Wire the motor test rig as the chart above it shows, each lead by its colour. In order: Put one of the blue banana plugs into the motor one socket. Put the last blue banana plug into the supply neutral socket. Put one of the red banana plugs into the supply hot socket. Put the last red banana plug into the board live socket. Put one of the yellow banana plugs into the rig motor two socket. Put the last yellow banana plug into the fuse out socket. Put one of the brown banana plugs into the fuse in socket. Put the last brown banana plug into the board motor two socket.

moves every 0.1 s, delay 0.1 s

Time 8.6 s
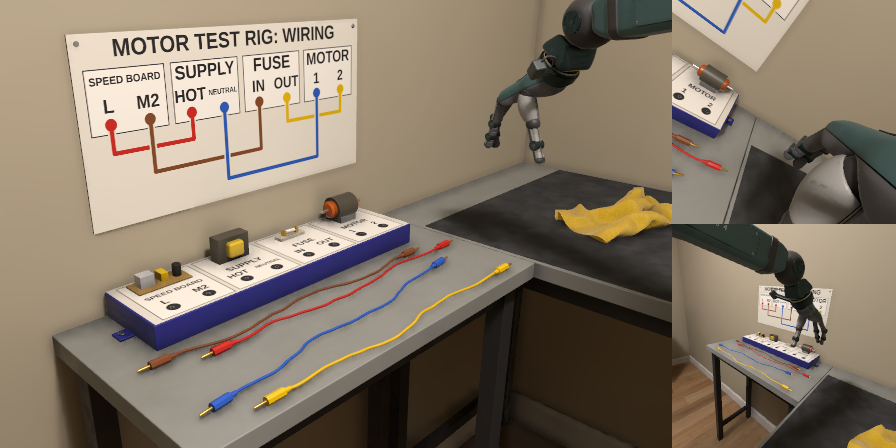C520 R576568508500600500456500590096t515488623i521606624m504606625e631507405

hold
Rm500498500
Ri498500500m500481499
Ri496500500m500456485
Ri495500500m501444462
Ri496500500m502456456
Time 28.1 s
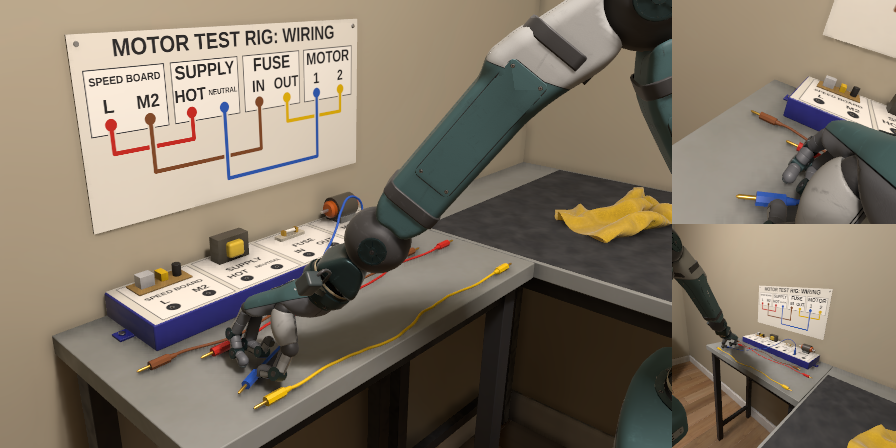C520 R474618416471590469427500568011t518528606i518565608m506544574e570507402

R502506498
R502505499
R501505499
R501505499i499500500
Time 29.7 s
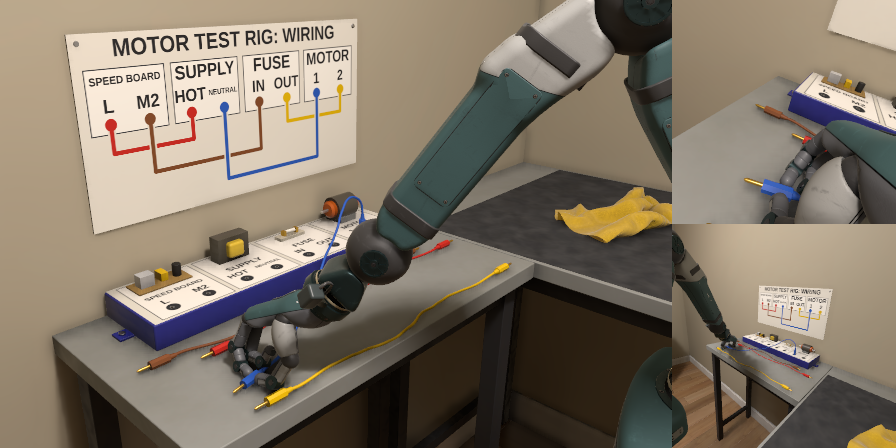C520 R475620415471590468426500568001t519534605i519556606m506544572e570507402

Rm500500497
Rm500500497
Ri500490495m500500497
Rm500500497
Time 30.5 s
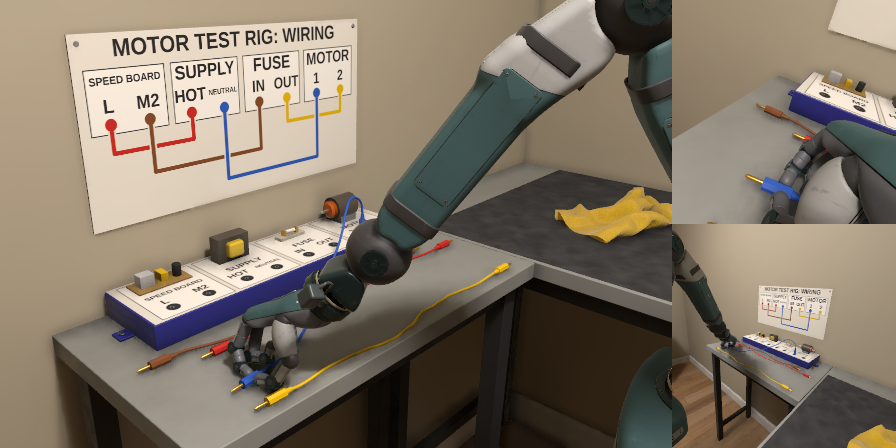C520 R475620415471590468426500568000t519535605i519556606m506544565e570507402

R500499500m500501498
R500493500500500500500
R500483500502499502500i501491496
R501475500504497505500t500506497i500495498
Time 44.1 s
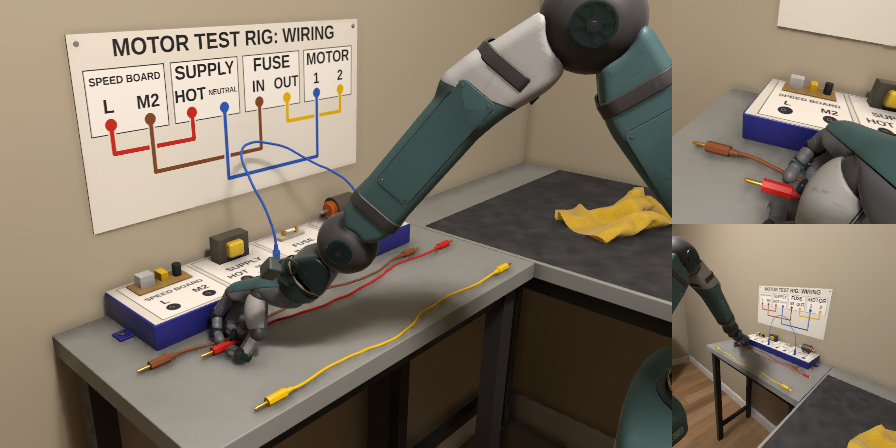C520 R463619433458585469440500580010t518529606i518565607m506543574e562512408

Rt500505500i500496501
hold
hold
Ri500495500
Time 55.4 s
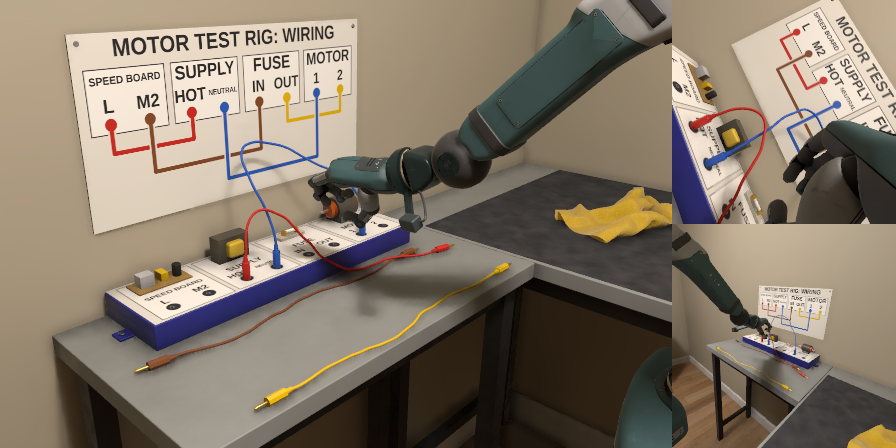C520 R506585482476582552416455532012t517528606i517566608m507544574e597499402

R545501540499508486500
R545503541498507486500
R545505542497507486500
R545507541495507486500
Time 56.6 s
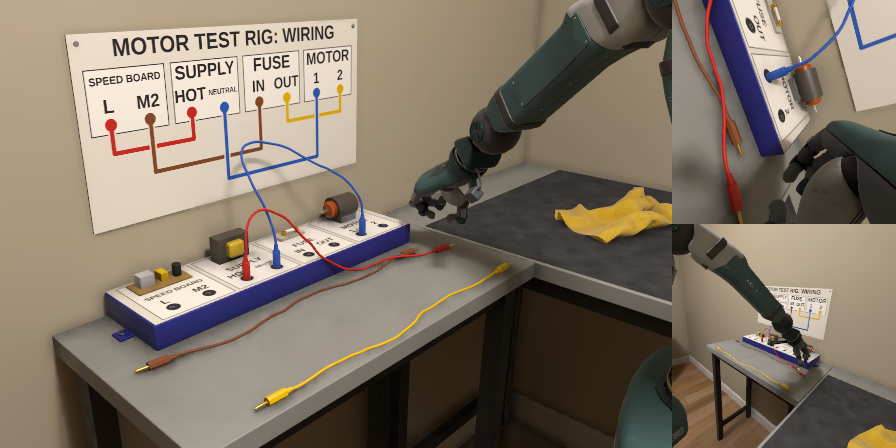C520 R550607519525590536418501557012t517528606i517566608m507544574e593505423

hold
hold
R500507500499502501500
R500515499497503502500
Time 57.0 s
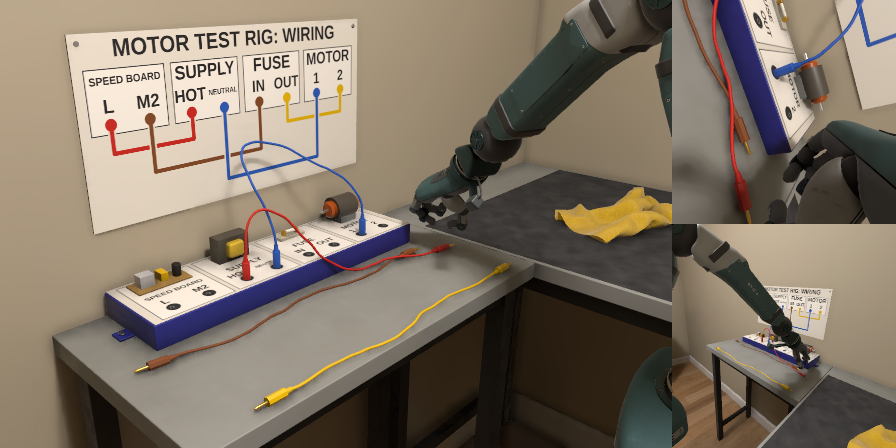C520 R550608519524590535418500557012t517528606i517566608m507544574e592505423

R499521499497503502500
R499521498
R499518498499501501500
R499515499
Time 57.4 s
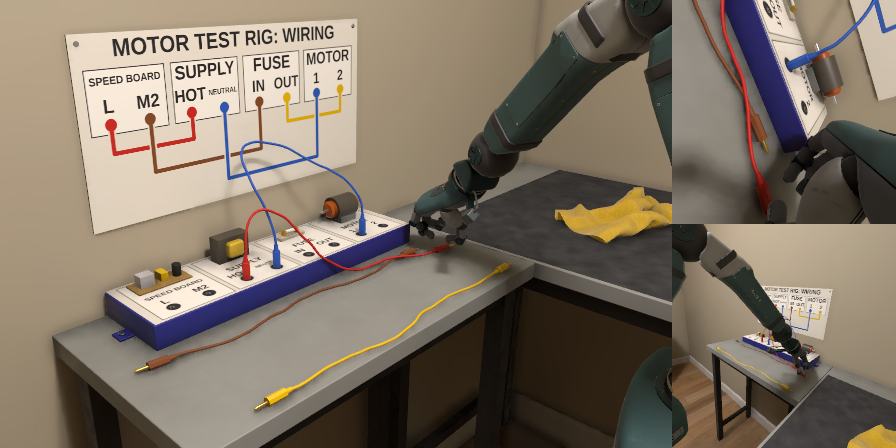C520 R549616518524592532420500560012t517528606i517566608m507544574e590507428

R499511500
R500507500
R500504499
Ri500500501
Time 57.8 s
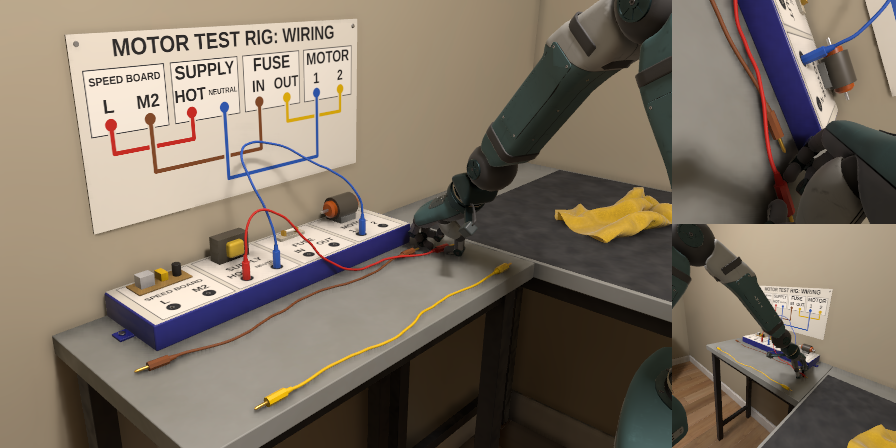C520 R549619518523592532420499560011t517528606i518566607m507544574e589508430

Rt501505500i501496501
Ri500496501
hold
Ri500496501
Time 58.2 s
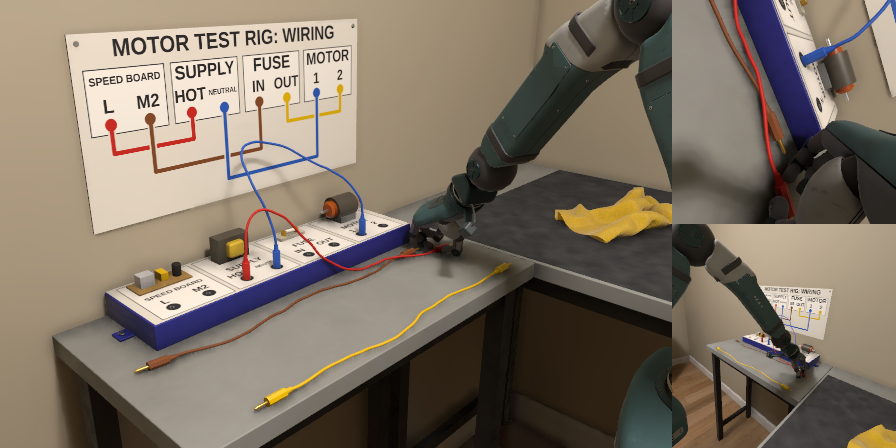C520 R549619518523592532420499560006t517532606i518563607m507544574e589508430

Ri500496501
Rt500497501i500496501
Ri500496501
Ri500496501
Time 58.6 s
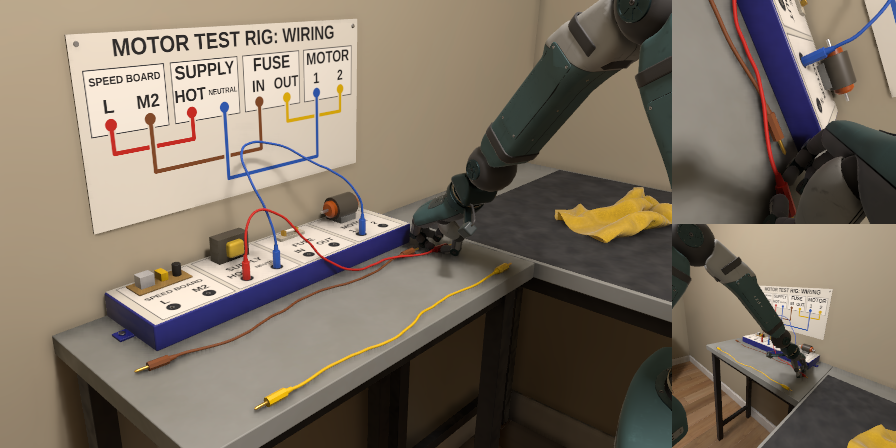C520 R549619518523592532420499560005t517532606i518560607m507544574e589508430

Rt500497500i500496501
Ri500496501
Ri500496501
Ri500496501
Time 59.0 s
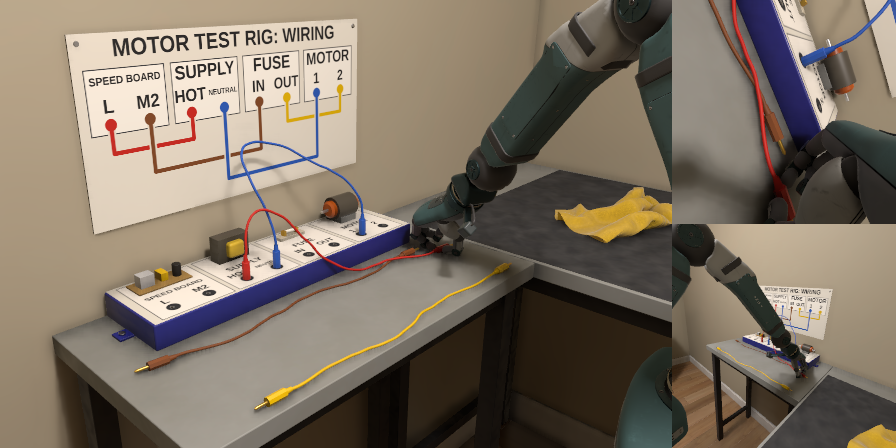C520 R549619518523592532420499560006t517529606i519556607m507544574e589508430

Rt500502500i500499500
Rt501507498i501496498m500500498
Rt501511495i502492495m500500497
Rt501511495i502491495
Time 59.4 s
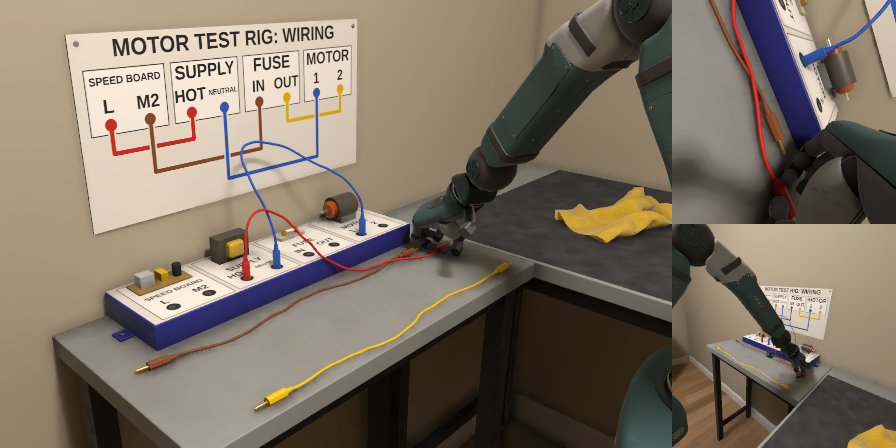C520 R549619518523592532420499560002t518533606i520555606m507544572e589508430

Rt501511495i502489495m500500497
Rm500500497
Rm500500497
Rm500500497
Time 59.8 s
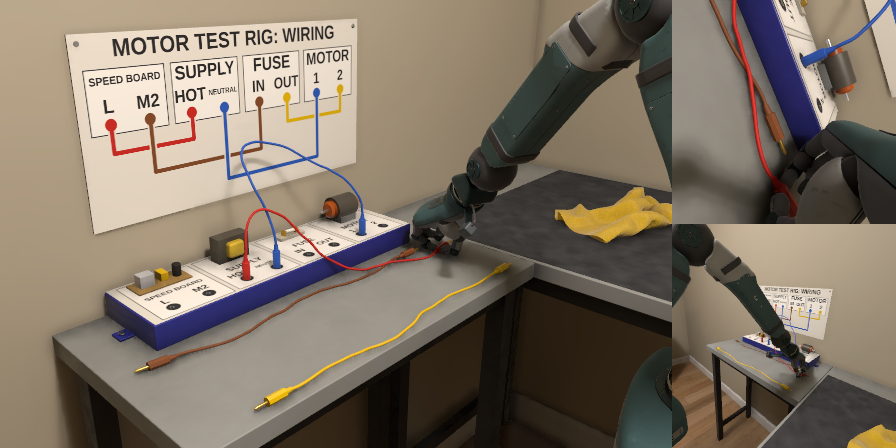C520 R549619518523592532420499560001t518534606i519555607m507544569e589508429

hold
Rm500500497
R501503501t500505498i501494498m500500499
R500500500500500500500t500499500i500499500m500500501
R499499500t500498500i500502500
Rt500495501i499504499
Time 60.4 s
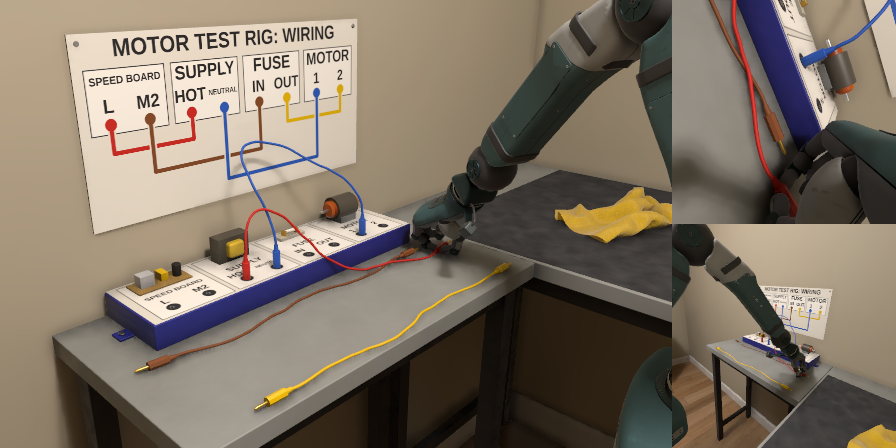C520 R549619518523592532420499560002t517533606i519556608m507544567e589508429

Rt500493501i499509499m500500502
Rt500492502i499509500m500499503
Rt500495501i499506501m500499505
Rt500497499
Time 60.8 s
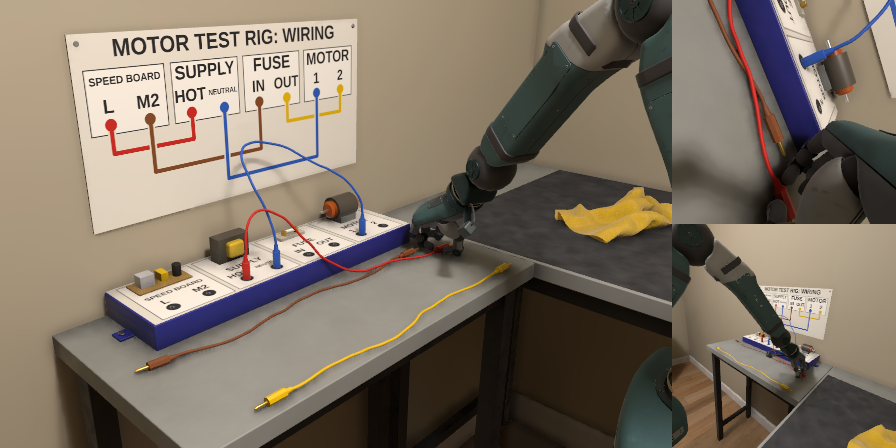C520 R548619518523592532420499560014t517525607i518566607m507543571e589508429

Rm499500503
Rt500500499
R501501500502498499500t500503500
R503504500504495497500t500504500
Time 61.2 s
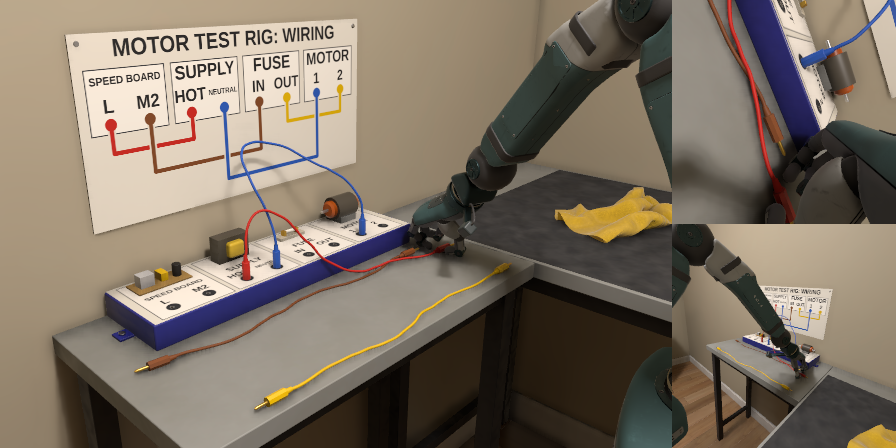C520 R549619518523592533419499559015t517525606i517566608m506543573e589508429

R504505500504495496500t500505500i500495500m500500501
Rt500504500
R502504500500499499500
R501504499t500502500i500496501
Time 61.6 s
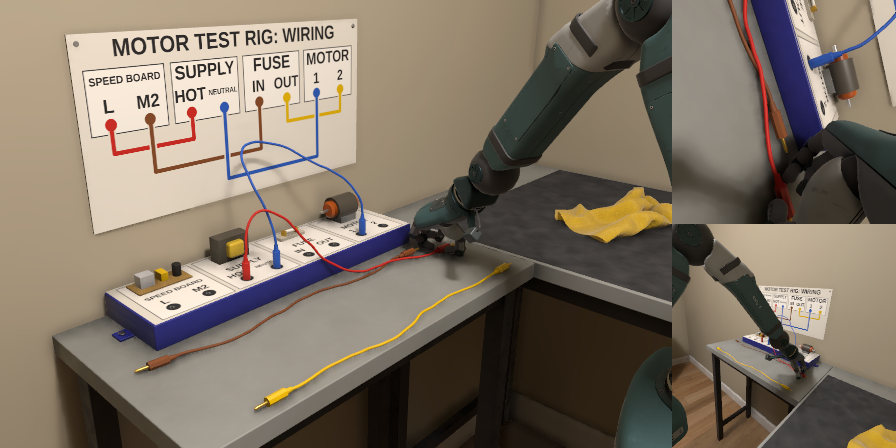C520 R549619518524589538417499556008t517530606i518563607m506543574e589508429

Rt500502500i500496501
Rt500497500
Ri500495500
hold
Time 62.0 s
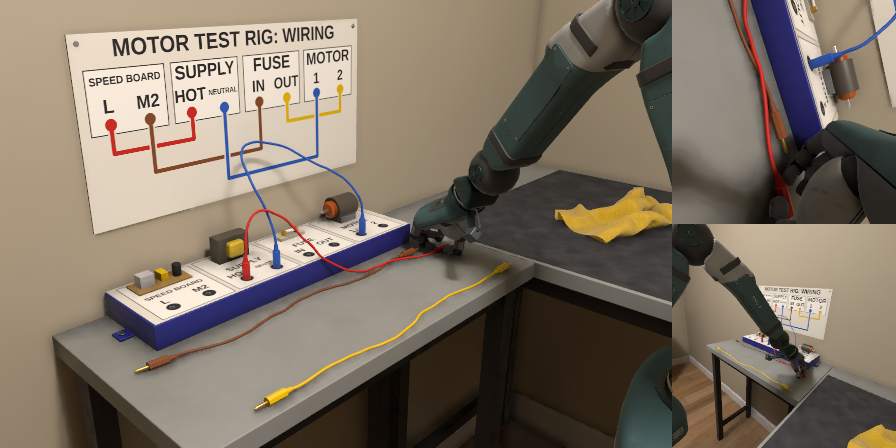C520 R549619518524589538417499555007t517530606i518561607m506543574e589508429

Ri500496500
Ri500501501
Rt501505499i501497499m500501499
Rt501509497i501493497m500500497
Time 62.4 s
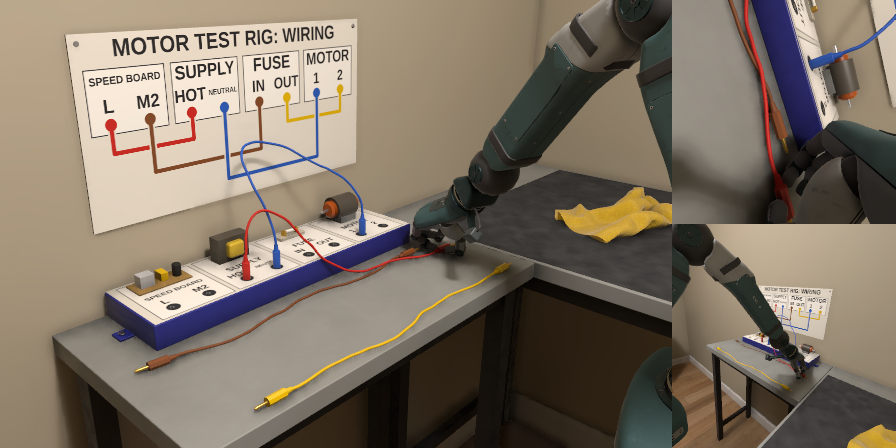C520 R549619518524589538417499555008t517528606i518558607m506543574e589508429

Rt502512495i502490495
Rt501510496m500500497
Rt502510496i502491496m500500497
Rt501510496i501490496m500500497
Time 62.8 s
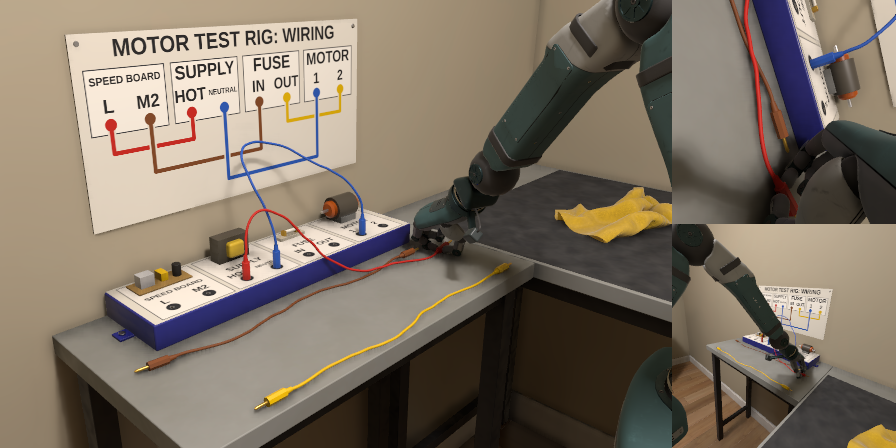C520 R549619518524589538417499555001t518534605i519556605m506543571e589508429

Rm500500497
Rm500500497
hold
Rm500500497
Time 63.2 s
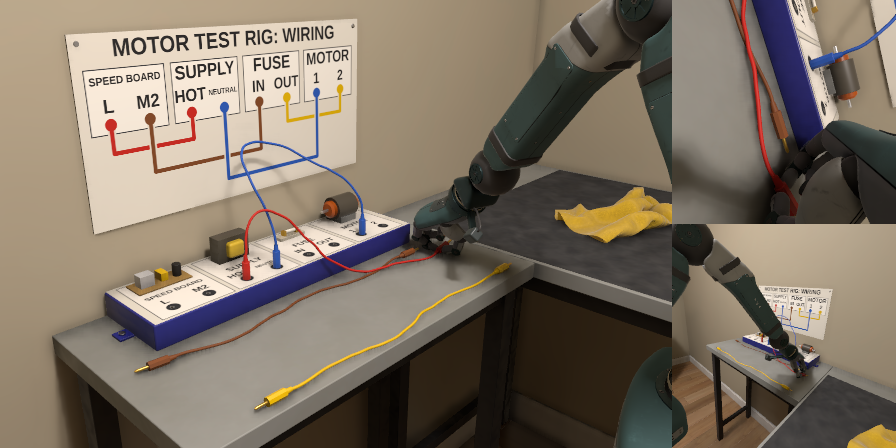C520 R549619518524589538417499555000t518535605i519556606m506543565e589508429

hold
R501501500
R500495500m500501498
R500484499501500501500
R502473497502501502500t501505497i502492496
R503466494504503506500t500501499i501495498m500501499
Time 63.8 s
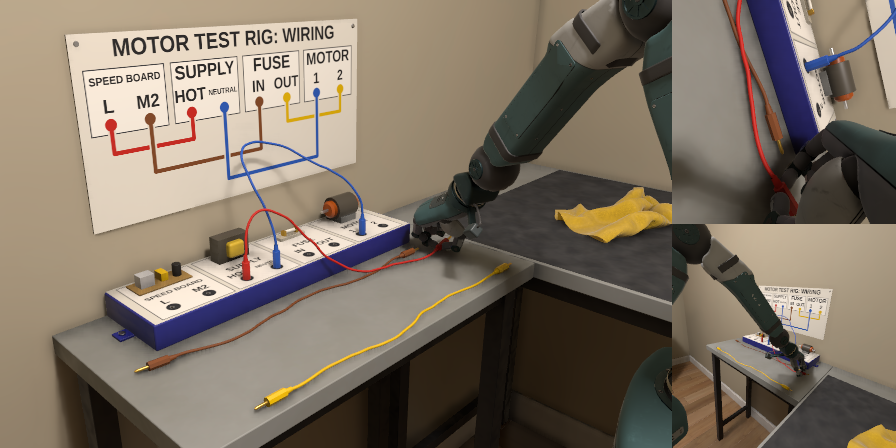C520 R549613517523589539417498556001t518535606i519556607m506544563e592506425

R501463492508506512500
R497463490511508518500
R493465488511508521500t500502498
R488467485508507523500t500503498i501494497
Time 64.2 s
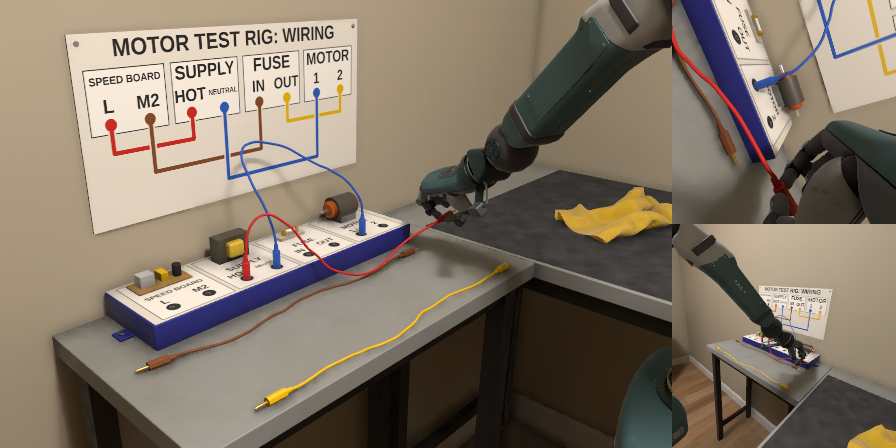C520 R548597513507587550427470562002t518534606i519556607m506545562e597501412

R483469481506505524500t500502498i501495497
R479472478504503524500t500503498i501494497
R474475476502501525500t500505497i501493496
R471478474499500525500t501506496i502492495
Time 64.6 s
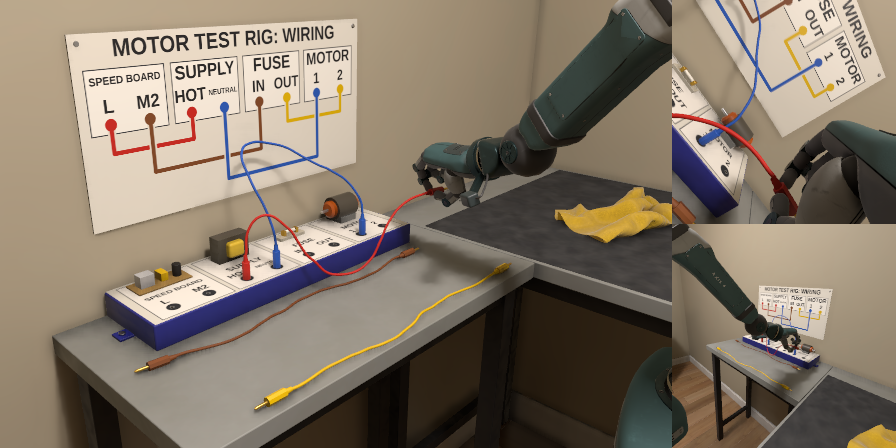C520 R538584504479581555447443563002t517534606i519556607m506545562e601499402

R469481472496498525500t501507496i502491495
R467484470494497525500t501508495i502489494
R465487470492495524500t501509495
R464489469490494523500
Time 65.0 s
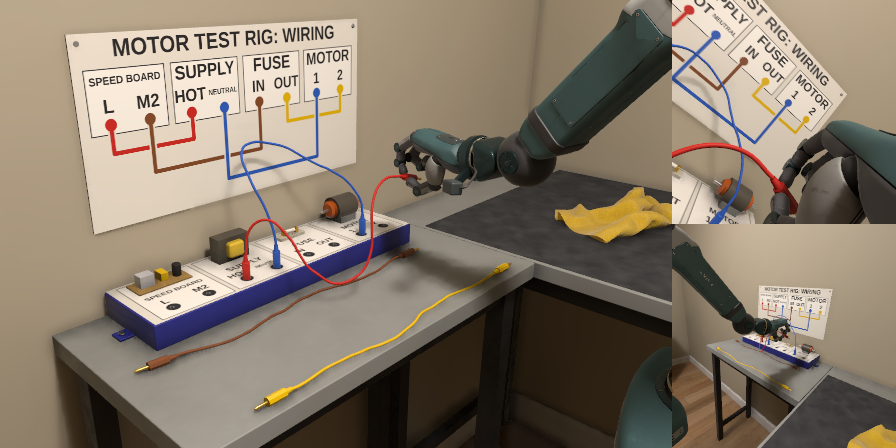C520 R525577493452573549466433566001t517534606i520556607m506545562e602498399

R463491469489493522500
R462493469487493521500
R462495469485492520500
R462496469484492518500
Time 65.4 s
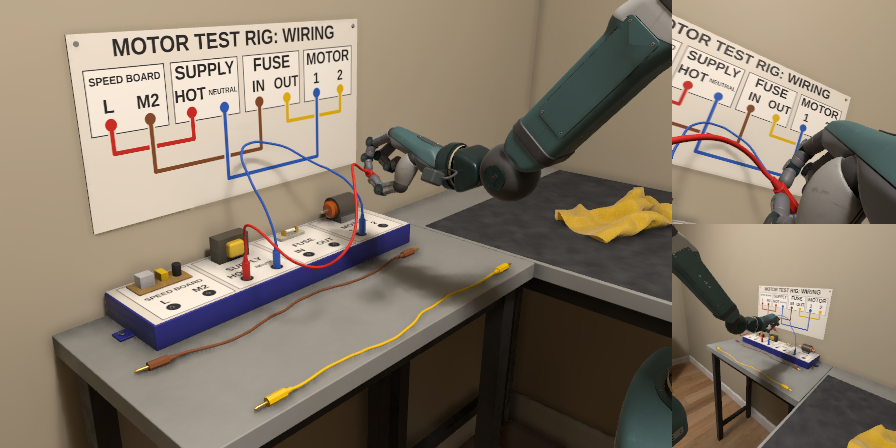C520 R509572480426560531480437575001t517534606i520556607m506545562e599499400

R461497469482492517500
R460498469481492515500
R461500469480492514500
R460501468480492513500
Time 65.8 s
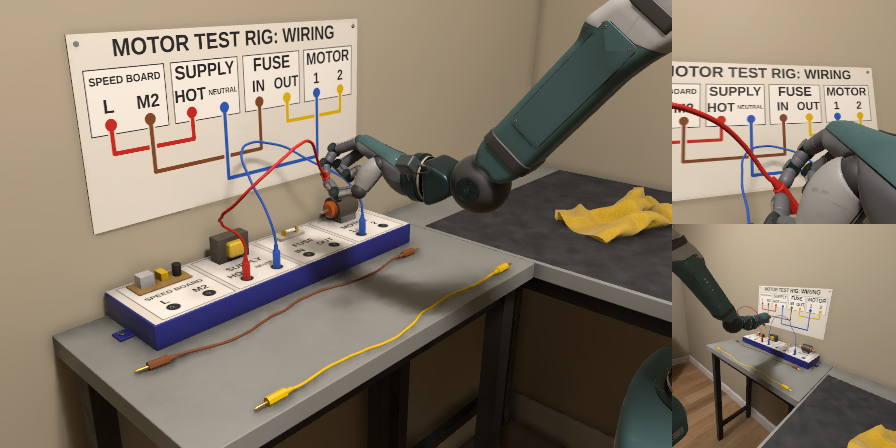C520 R489571464410543504484458589001t517534606i520556607m506545562e593500403

R458502467479492512500
R456503466480492509500
R454505466482491507500
R452508465487491505500
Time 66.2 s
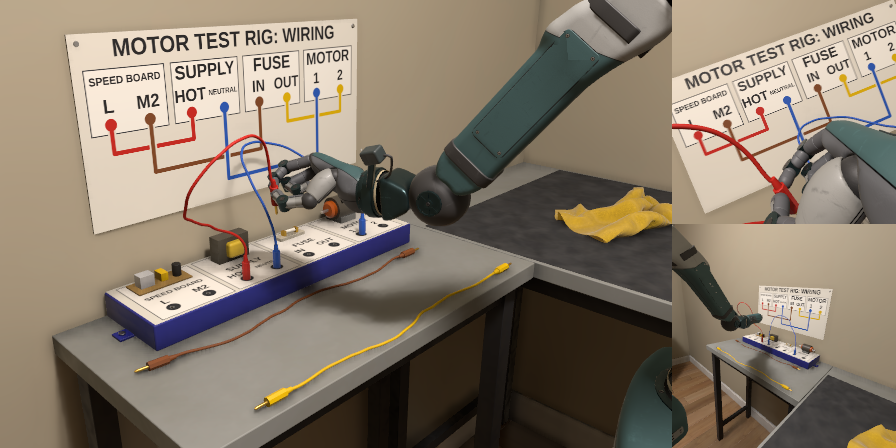C520 R470571450406528482477483596001t517534606i520556607m506545562e583502405

R452512466493491502500
R453518471497492500500
R454526477499493500500
R461535491
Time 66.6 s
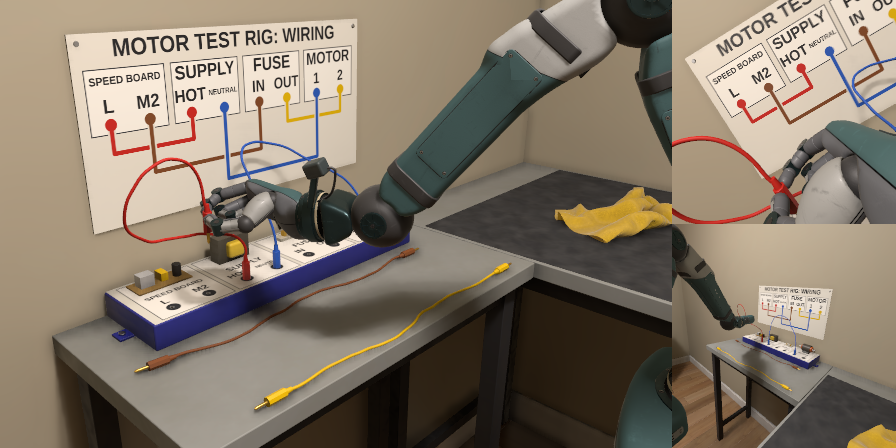C520 R452577438408524470467489594001t517534606i520556607m506545562e567509407

R474541510501500500500
R486539522501503500500
R493531522500503500500t502507497i501491494
R497520515500502500500t501508496i500490495
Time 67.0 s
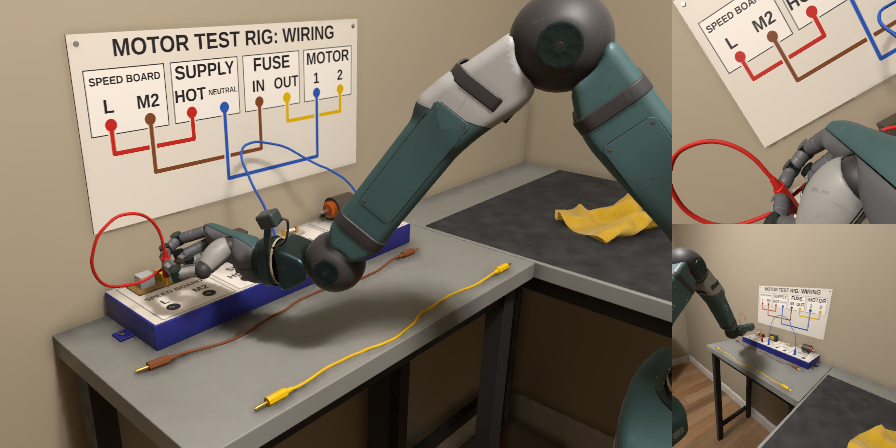C520 R442594442408524471467489594001t517534606i520556607m506545562e553520413

R500509508t501505498i500494498
hold
Ri501493497
hold
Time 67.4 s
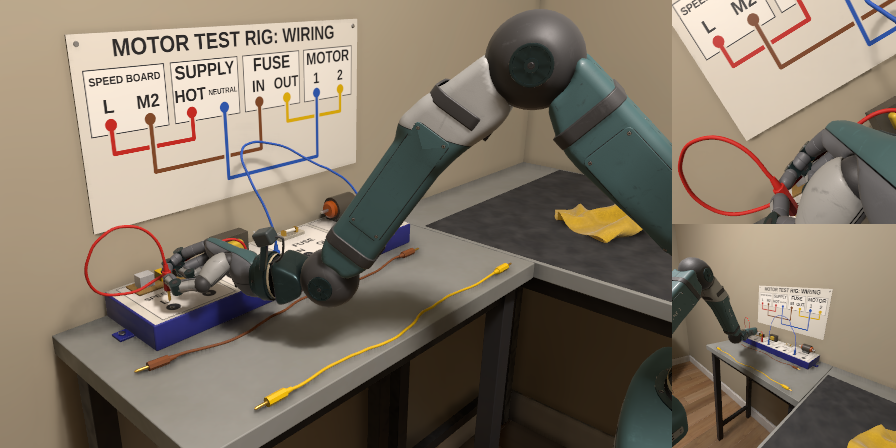C520 R442597445407524472469489594001t517534606i519556608m506545562e551522414

hold
hold
hold
hold
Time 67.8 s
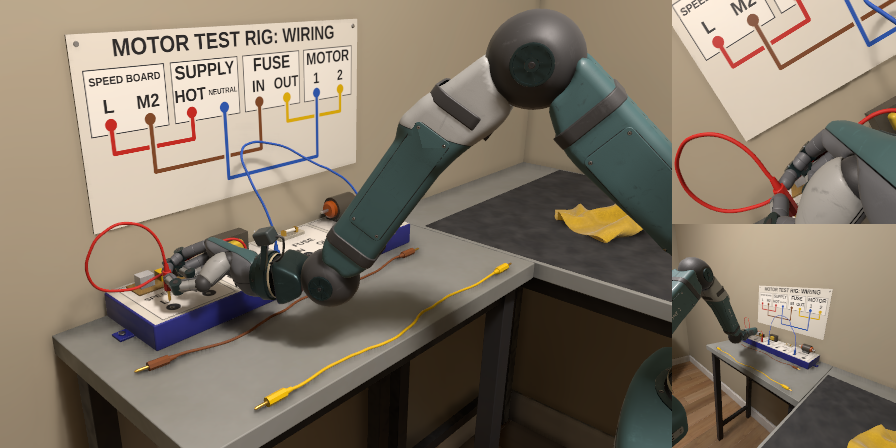C520 R442597445407524472469489594001t517534607i519556608m506545562e552522414

R501502501
R501505501499500500500
R501506501
R501506500
R501506500
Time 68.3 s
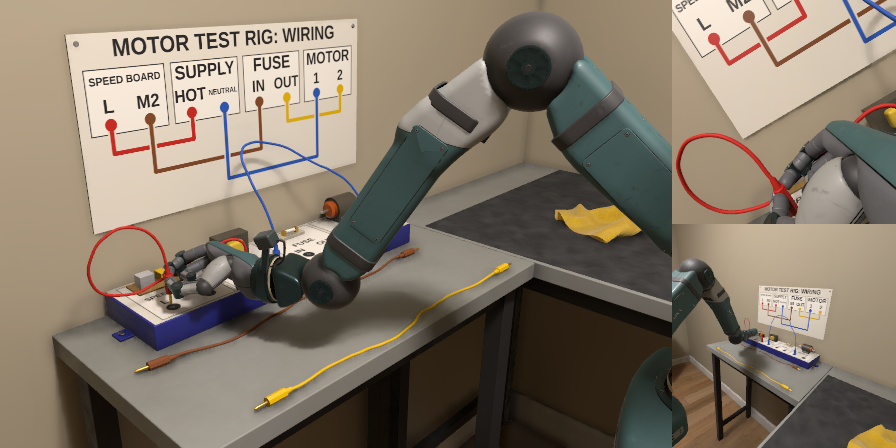C520 R442599445407524472469490595001t517534607i519556608m506545562e551523414

R500505500
R500503500
R500501500500500500500
hold
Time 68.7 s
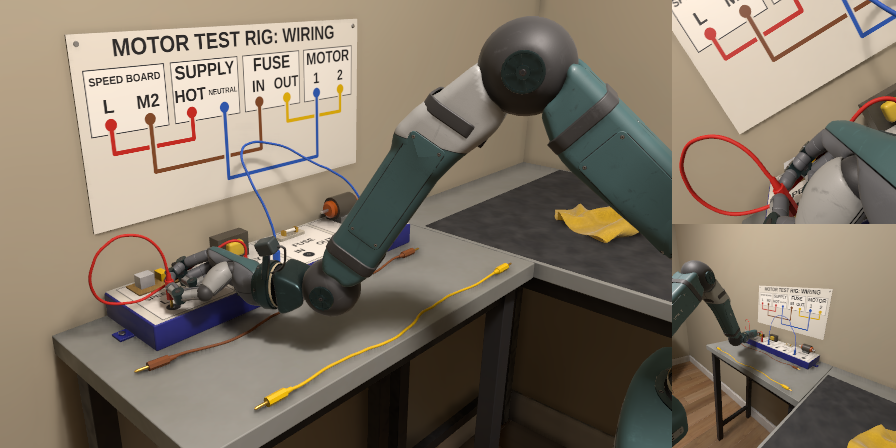C520 R442601445407524472469490595001t517534607i519556608m506545562e550524415

hold
hold
R500501500t501507496i502492496
R500502501
R500503501
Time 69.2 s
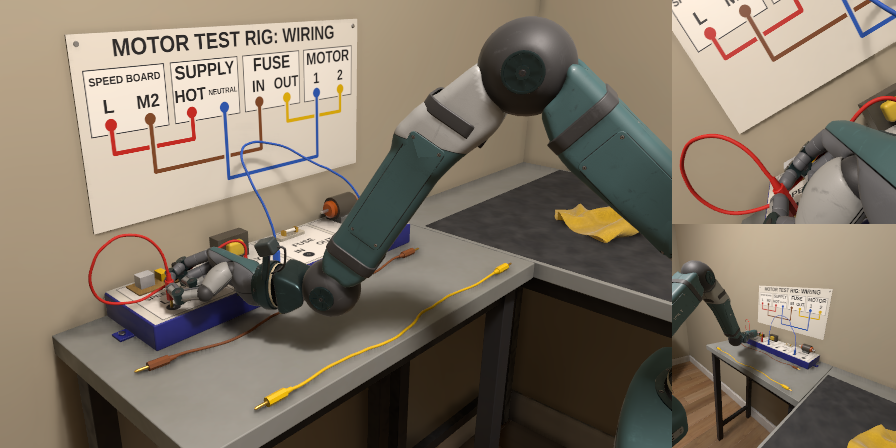C520 R442601445407524472469490595001t518534607i519556608m506545562e550524415

R500504500
R500505500t501509496i501490495
R500505500t500511495i501489494
R500504500t501512494i501487493
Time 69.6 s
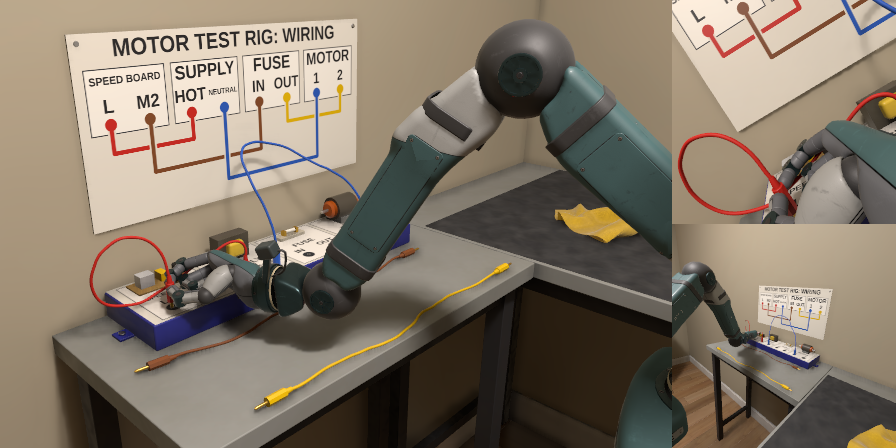C520 R442603445407524472469490595001t519534607i521555608m506545562e549525415

Rt501514492i501486491
Rt501516491i501485490
Rt501517491i503484490
hold
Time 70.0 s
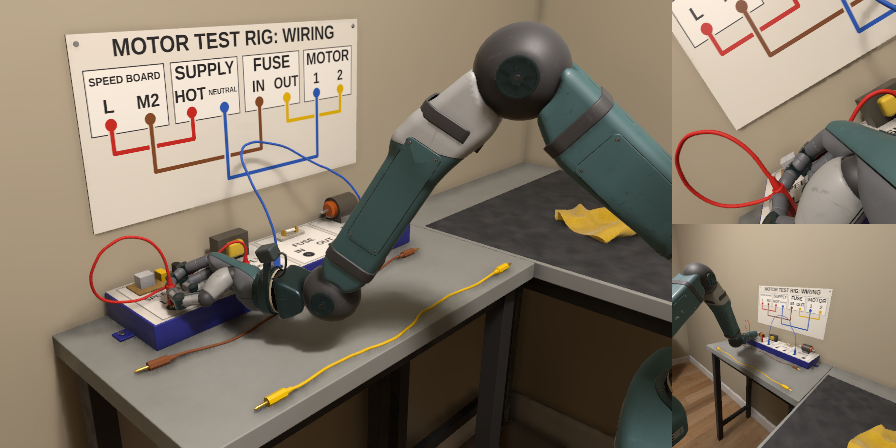C520 R442603445407524472469490595001t518534607i519555608m506545562e549525415

hold
hold
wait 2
R500502501t502520488i504481487
R500503501t502521487i504481486
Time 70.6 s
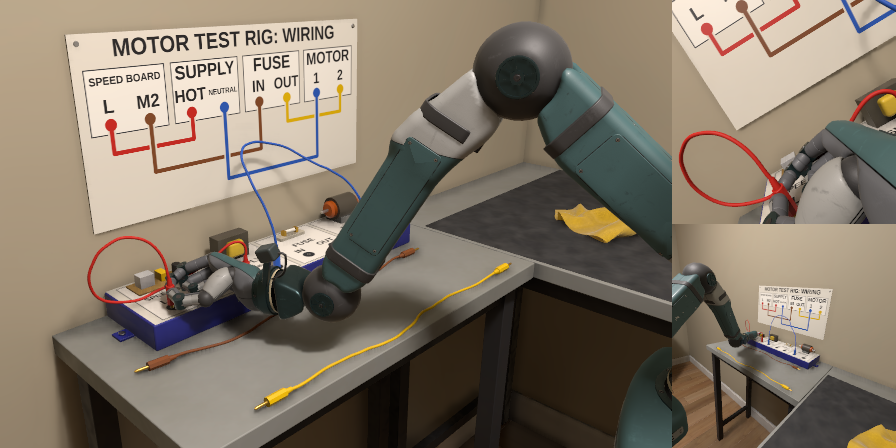C520 R442603445407524472469490595001t518534607i519555608m506545562e549525415

R500505500
R501508500t502521487i504481486
R501510500
R501511500
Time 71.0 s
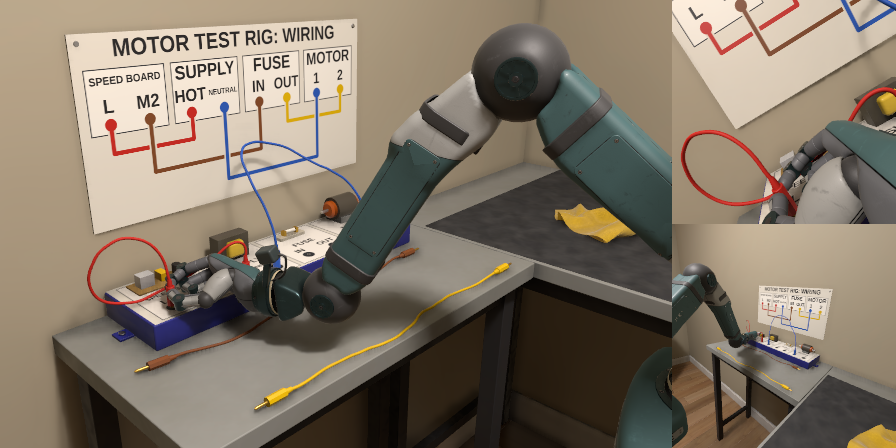C520 R442604445407524472469490595001t518534607i519555608m506545562e548526415

R501509500
R500509500
hold
R499508500
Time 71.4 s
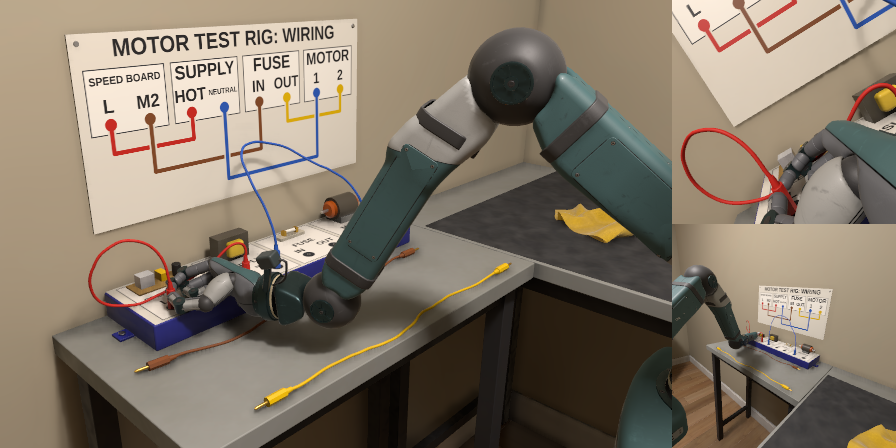C520 R442605445407524472469489595001t519534606i519555608m506545562e547527416

R500505500
R500503500
R500502500
hold
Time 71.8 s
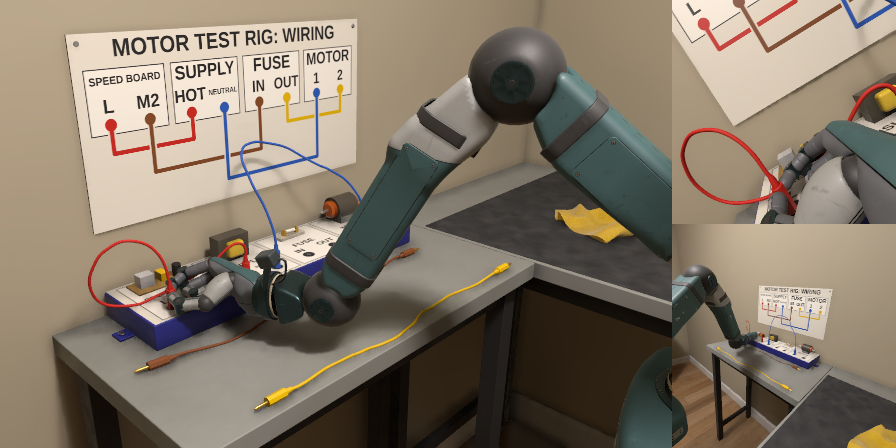C520 R442605445407524472469490595001t519534607i519555608m506545562e548526415

hold
R500502500t501519489i504483488m500500501
R500501500t500510496i502493494m500499505
Rt499499500i499506499m500499506
R501501500t499495500i499510500m500499510
R503500501t498494500i498511500
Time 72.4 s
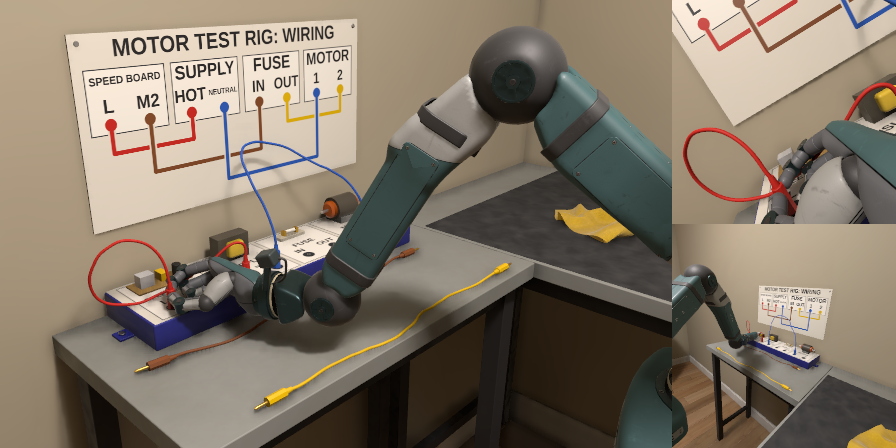C520 R442605445407524472469490595006t518532607i518561608m506543571e548526415

R506498503500501500500t498494500i498508500m500500506
R511495503t499498500i499502500
R514494504501501500500m500500501
R513494505508501501500i500499500
